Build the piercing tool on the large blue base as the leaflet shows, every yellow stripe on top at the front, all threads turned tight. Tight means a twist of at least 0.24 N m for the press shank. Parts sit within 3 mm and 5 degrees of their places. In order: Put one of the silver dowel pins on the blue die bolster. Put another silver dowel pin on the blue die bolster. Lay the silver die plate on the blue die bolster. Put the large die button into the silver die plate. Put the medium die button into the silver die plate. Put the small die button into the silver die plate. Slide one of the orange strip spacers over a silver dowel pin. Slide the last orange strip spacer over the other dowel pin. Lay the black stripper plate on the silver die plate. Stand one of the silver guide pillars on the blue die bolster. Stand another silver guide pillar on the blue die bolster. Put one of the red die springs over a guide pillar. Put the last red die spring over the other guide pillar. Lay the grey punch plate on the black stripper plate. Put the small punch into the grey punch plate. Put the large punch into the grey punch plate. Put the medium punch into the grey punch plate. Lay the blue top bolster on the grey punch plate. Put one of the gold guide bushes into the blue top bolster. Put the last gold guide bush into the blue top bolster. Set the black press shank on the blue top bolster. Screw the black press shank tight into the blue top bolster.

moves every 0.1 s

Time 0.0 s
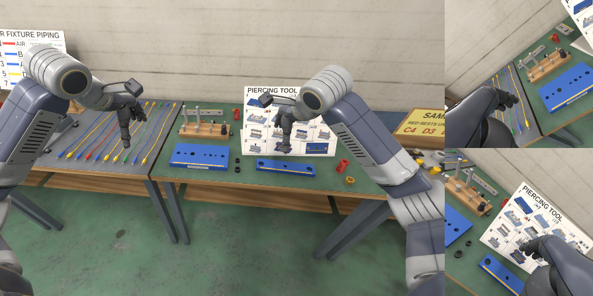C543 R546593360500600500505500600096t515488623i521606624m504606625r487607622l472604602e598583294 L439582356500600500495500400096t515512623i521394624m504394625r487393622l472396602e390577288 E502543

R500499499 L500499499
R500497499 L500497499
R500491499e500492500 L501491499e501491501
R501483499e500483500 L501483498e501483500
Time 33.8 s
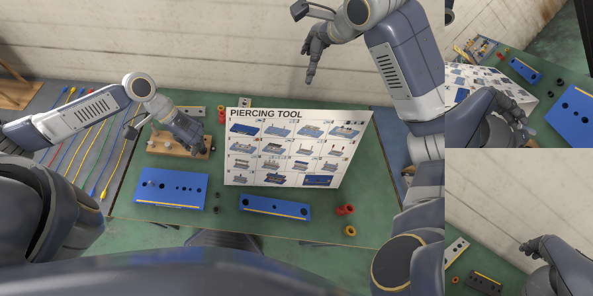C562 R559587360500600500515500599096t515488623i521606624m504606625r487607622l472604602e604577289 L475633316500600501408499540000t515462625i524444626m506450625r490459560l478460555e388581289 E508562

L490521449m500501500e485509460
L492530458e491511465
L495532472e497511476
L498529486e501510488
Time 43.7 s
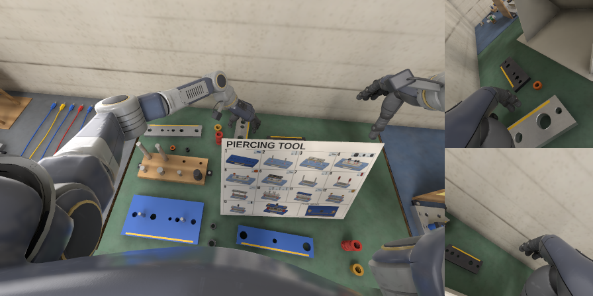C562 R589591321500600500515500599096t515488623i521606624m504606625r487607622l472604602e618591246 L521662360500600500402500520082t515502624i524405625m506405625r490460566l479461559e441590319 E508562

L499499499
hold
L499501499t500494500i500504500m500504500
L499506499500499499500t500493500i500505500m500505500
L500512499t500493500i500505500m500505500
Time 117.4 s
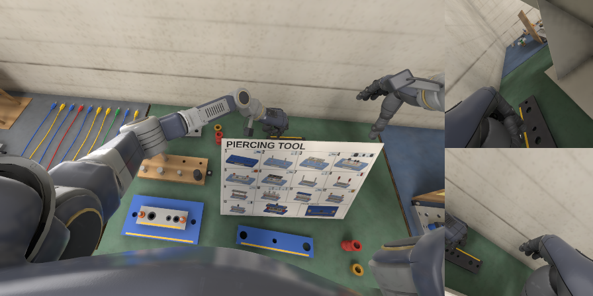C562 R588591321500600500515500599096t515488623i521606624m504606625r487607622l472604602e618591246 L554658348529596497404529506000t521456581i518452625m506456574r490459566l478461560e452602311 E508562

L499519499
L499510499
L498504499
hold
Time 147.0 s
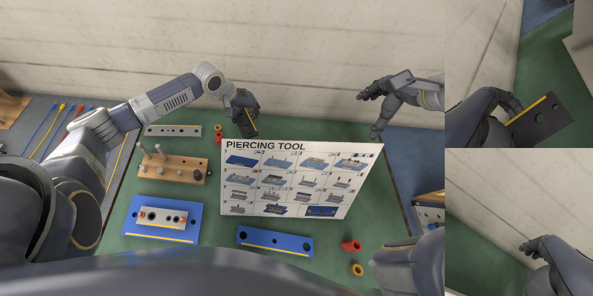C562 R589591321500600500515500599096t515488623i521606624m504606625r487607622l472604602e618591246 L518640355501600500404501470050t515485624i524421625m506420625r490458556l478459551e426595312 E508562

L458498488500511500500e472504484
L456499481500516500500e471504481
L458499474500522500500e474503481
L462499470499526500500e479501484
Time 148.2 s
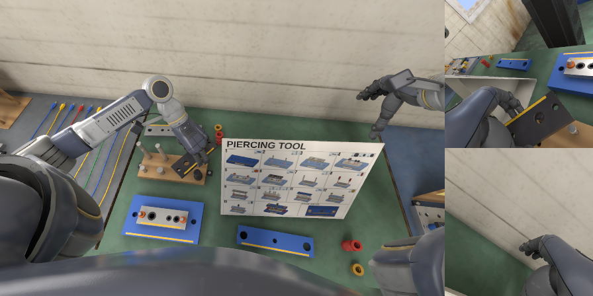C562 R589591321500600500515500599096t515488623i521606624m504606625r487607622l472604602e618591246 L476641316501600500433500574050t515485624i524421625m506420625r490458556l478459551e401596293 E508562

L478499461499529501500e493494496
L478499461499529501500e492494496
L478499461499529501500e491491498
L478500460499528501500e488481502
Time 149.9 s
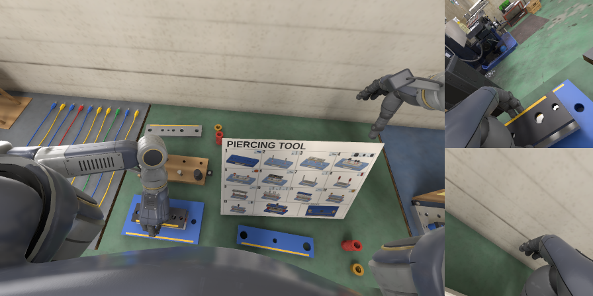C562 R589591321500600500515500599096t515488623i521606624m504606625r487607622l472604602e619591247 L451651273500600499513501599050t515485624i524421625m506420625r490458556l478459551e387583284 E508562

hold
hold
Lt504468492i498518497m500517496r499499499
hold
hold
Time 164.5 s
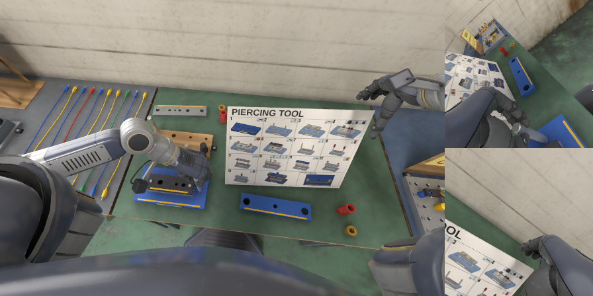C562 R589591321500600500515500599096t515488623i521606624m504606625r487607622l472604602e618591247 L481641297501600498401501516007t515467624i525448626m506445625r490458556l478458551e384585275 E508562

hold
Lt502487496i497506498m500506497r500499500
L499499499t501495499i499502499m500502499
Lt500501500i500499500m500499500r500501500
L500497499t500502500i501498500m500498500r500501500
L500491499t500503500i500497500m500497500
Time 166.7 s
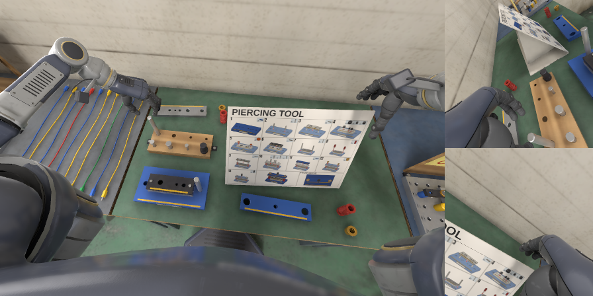C562 R589591321500600500515500599096t515488623i521606624m504606625r487607622l472604602e619591246 L435628355500600500401500489042t515482625i524425626m506425625r490460566l479461560e384575283 E508562

L497514502
L500507499
hold
hold
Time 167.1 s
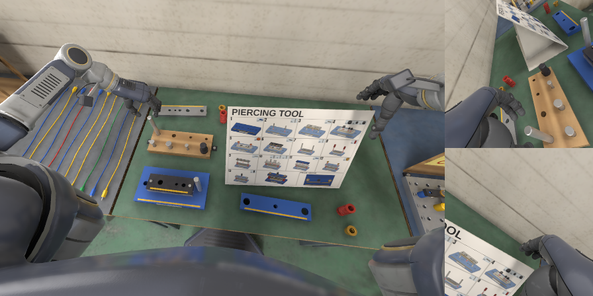C562 R589591321500600500515500599096t515488623i521606624m504606625r487607622l472604602e619591247 L435632356500600500401500489042t515482625i524425626m506425625r490460566l479461560e384577284 E508562

L500505499t500495500i499506500m500504500
L500510499i499507500m500505500
L500515498t500495500i500507499m500505500
L501517498t500495500i500507499m500505500
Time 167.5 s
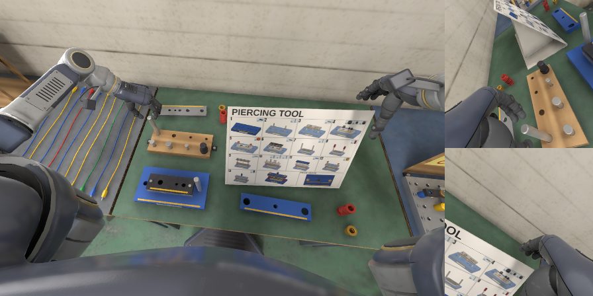C562 R589591321500600500515500599096t515488623i521606624m504606625r487607622l472604602e619591246 L435636356500600500401500489032t515477625i523432626m506429625r490460566l479461560e385579284 E508562

L501514499t500495500i500506500m500505500
L500510499500500500500t500495500m500505500e502502502
L500505499t500495500i500505500m500505500
Lt500495500i500506500m500505500
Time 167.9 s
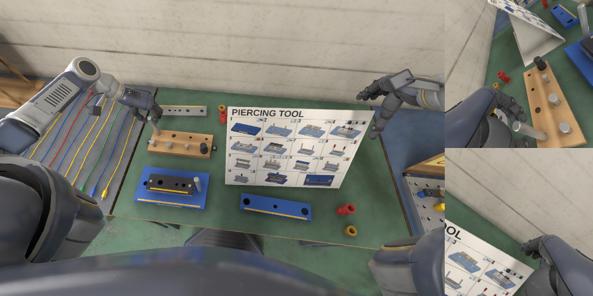C562 R589591321500600500515500599096t515488623i521606624m504606625r487607622l472604602e619591246 L435641356500600500401500489020t515472625i524438626m506435625r490460566l479461560e386581284 E508562

Lt500495500i500506500m500505500
Lt499495500i500506500m500505500
Lt499495500i500507500m500505500
Lt500500499i500501500m500505500
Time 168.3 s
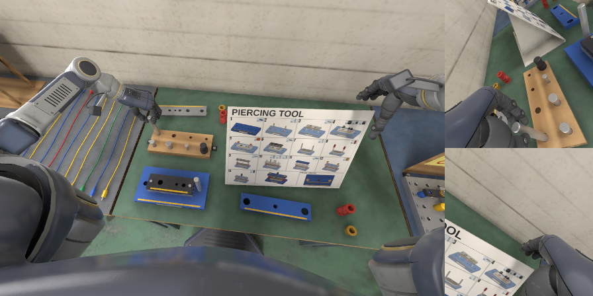C562 R589591321500600500515500599096t515488623i521606624m504606625r487607622l472604602e618591246 L435641356500600500401500489010t515468625i524444627m506441626r490460566l479461560e386581284 E508562

Lt501497499i499503499m500501499
Lt501489497i499505498m500503498r500500499l500499499
Lt502483495i498508497m500505497r500500497l501500497
Lt502482494i498509496m500507497
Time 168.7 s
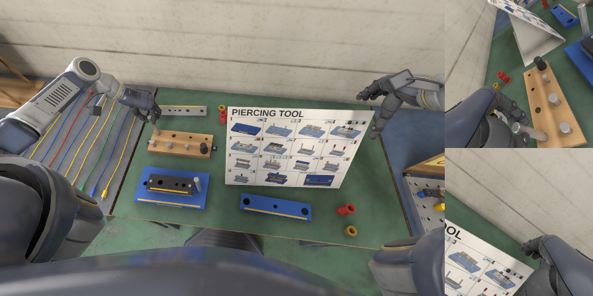C562 R589591321500600500515500599096t515488623i521606624m504606625r487607622l472604602e619591246 L435641356500600500401500489008t515466624i524445626m506442625r490460565l479461559e386581284 E508562

Li498510496r500500497l501500497
Lm499508497r500500497l501500497
Lt502484495
Lr500500497l500500498
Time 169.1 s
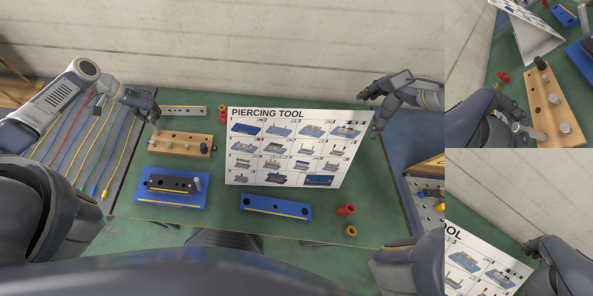C562 R589591321500600500515500599096t515488623i521606624m504606625r487607622l472604602e619591246 L435642356500600500401500489007t515465624i525446626m506442625r490460561l480461555e386581284 E508562

hold
L500498498m500508496r500499497l500500498
hold
hold
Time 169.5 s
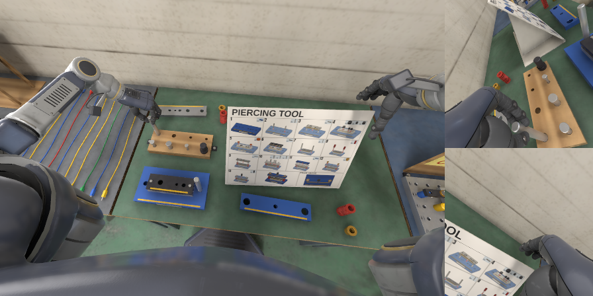C562 R589591321500600500515500599096t515488623i521606624m504606625r487607622l472604602e619591246 L435641355500600500401500489006t515465624i525446626m506442625r490459558l479461553e386581283 E508562

Lr500499498l500499499
hold
L500496499
L500490499r499499499l500499499
L500482499
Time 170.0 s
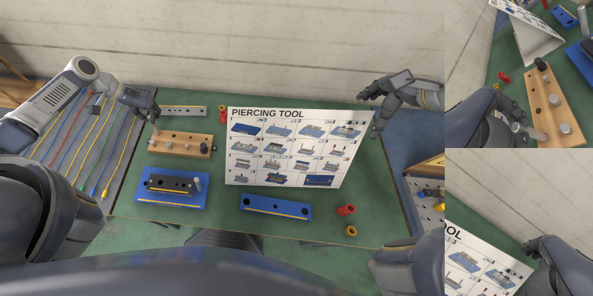C562 R589591321500600500515500599096t515488623i521606624m504606625r487607622l472604602e619591246 L435640356500600500401500489006t515465624i525446626m506442625r490458557l478460552e386581283 E508562

L500474498
L500469490500502500500t502482494m499509496r500499499l500499500e493486496
L499469477500504500500e490486488
L498475461499509500500i497509497e488489477
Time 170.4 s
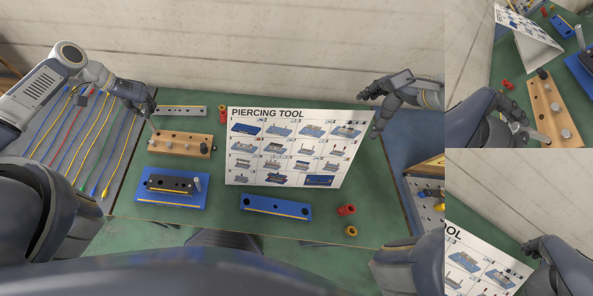C562 R589591321500600500515500599096t515488623i521606624m504606625r487607622l472604602e619591246 L434627351500600500400500492006t515465624i525446626m505442625r490457556l478459551e382575280 E508562

L497484447499515499500e489494471
L496492440500519499500e490498465
L496497437500520500500e492499463
L496501438499520500500e495501464
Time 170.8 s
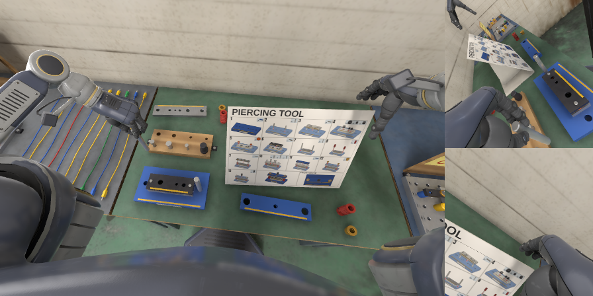C562 R589591321500600500515500599096t515488623i521606624m504606625r487607622l472604602e619591247 L433623327500600501402500518006t515465624i525446626m505442625r490457556l478458551e378573265 E508562

L497506441499519500500e498503465
L498512450499515500500e500505468
L498519464499509500500e502507475
L499520479499504500500
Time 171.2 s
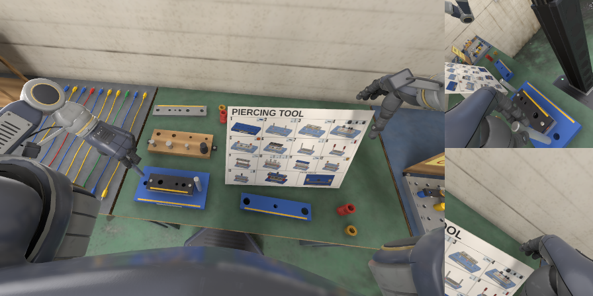C562 R589591321500600500515500599096t515488623i521606624m504606625r487607622l472604602e619591247 L431629306500600500408500538006t515465624i525446626m505442625r490457556l478458551e377576250 E508562

L500516491499502500500
L500510497
L500504499
hold
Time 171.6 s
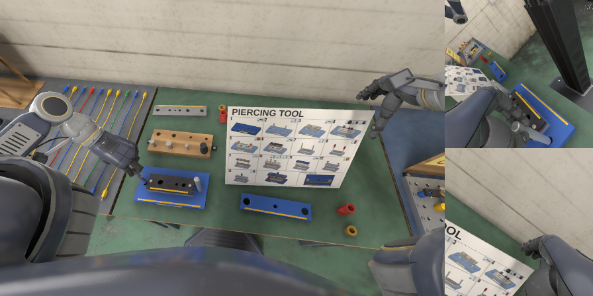C562 R589591321500600500515500599096t515488623i521606624m504606625r487607622l472604602e619591247 L431634303500600499408500540006t515465624i525446626m505442625r490457556l478458551e378578249 E508562

L500499499
hold
Lt502484494i497510496m500510495
hold
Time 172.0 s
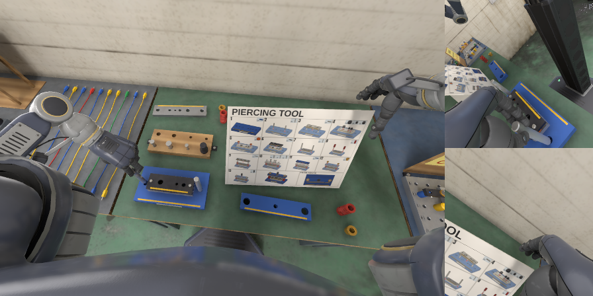C562 R589591321500600500515500599096t515488623i521606624m504606625r487607622l472604602e619591247 L431634304500600499408500540006t515465624i525446626m505442625r490457556l478458551e378578249 E508562

L500500500
hold
hold
hold
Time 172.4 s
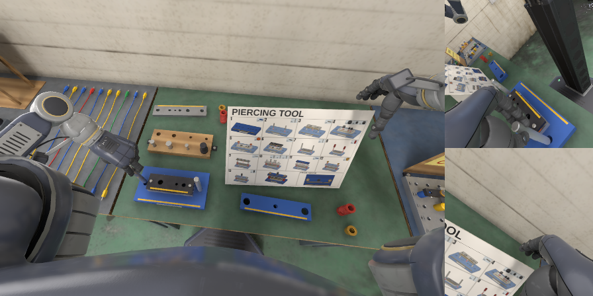C562 R589591321500600500515500599096t515488623i521606624m504606625r487607622l472604602e619591247 L431634304500600499408500540006t515465624i525447626m505442625r490457556l478458551e378578249 E508562

L499501498500500498500
L498503497499500497500
L498504498
L499505499
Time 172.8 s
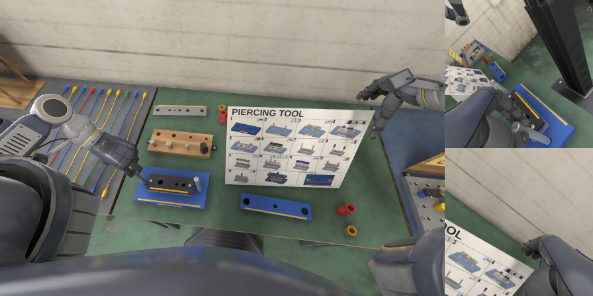C562 R589591321500600500515500599096t515488623i521606624m504606625r487607622l472604602e619591247 L430635303502600498408503540006t515465624i525447626m505442625r490457556l478458551e379579248 E508562

L500504499
L501503499
L500503499
hold
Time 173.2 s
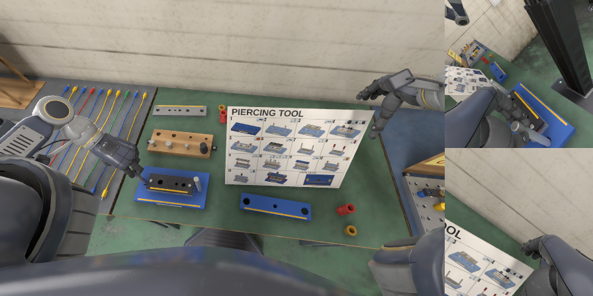C562 R589591321500600500515500599096t515488623i521606624m504606625r487607622l472604602e618591247 L430636303503600498408503540005t515465624i524447626m505442625r490457556l478458551e379580249 E508562

hold
L499501500
L499499499
L499497499
L499496499
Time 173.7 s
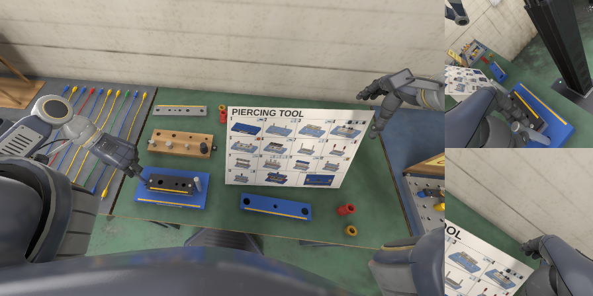C562 R589591321500600500515500599096t515488623i521606624m504606625r487607622l472604602e619591247 L430636303502600498408503540006t515465624i524447626m505442625r490457556l478458551e379580248 E508562

L500496499
hold
hold
hold
L501501498
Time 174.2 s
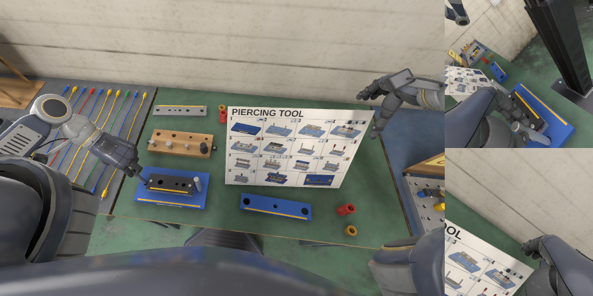C562 R589591321500600500515500599096t515488623i521606624m504606625r487607622l472604602e619591247 L430635303502600498408503540006t515465624i524447626m505442625r490457556l478458551e379579248 E508562

L502502497
L501503497
L500503498
L500502499
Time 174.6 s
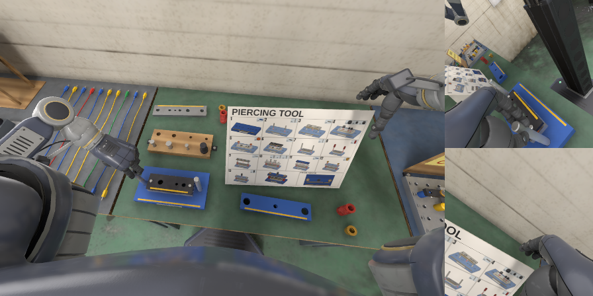C562 R589591321500600500515500599096t515488623i521606624m504606625r487607622l472604602e619591247 L430637303502600498408503540006t515465624i524447626m505442625r490457556l478458551e379580248 E508562

hold
hold
hold
L500501499
L500504499
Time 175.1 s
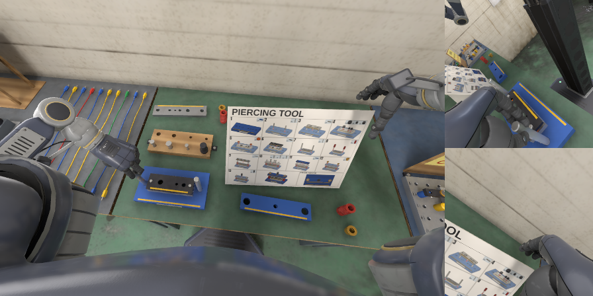C562 R589591321500600500515500599096t515488623i521606624m504606625r487607622l472604602e619591247 L430638303502600498408503540006t515465624i524447626m505442625r490457556l478458551e379581248 E508562

L500506499i497510495e500500501
L500506499e500500501
L500505499e500501501
L501503499
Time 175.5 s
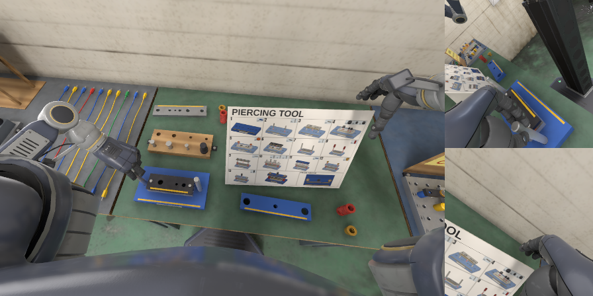C562 R589591321500600500515500599096t515488623i521606624m504606625r487607622l472604602e619591247 L430641303502600498408503540005t515465624i525447625m505442625r490457556l478458551e379581248 E508562

hold
hold
hold
Lt501492498i498505498m500505498
Lt500501500i500501500m500501500
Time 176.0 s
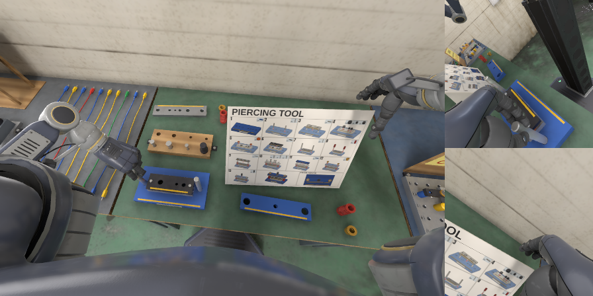C562 R589591321500600500515500599096t515488623i521606624m504606625r487607622l472604602e619591247 L431641303502600498408503540006t514466624i524447625m505442625r490457556l478458551e379581248 E508562

L500498499t500501500i500499500m500498500
L500496499t500502500i500497500m500497500
L500491498t500503500i500496500m500496500
L500484499t500507500i500488500m500492500r500501502l500501501
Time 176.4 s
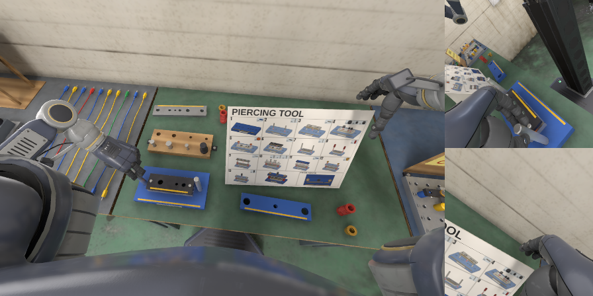C562 R589591321500600500515500599096t515488623i521606624m504606625r487607622l472604602e619591247 L431638303502600498408503540014t514469624i525443625m505438626r490457556l478458551e379581248 E508562

L502475501t501515500i500483500m500485500r500503503l500500503
L506471505t501519500i500479500m501482500r500502506l500501503
L517478517500498500500i499483500m501486500r500501504l501502506e497493525
L529489529500496500500r500500503e500498540
